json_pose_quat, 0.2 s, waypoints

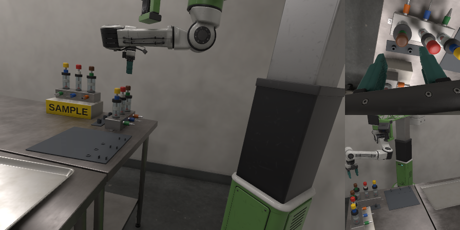R 831 105 313, 0 0 -100, -96 27 0, 57. Base. Camera -314 545 373, 79 -56 -24, -55 -83 12
{"arm": {"position": [0.831, 0.105, 0.313], "rotation": [0.002, 0.605, -0.796, 0.000], "gripper": 0.057}, "base": [0.000, 0.000, 0.000]}

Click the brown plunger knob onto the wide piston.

{"done": true}
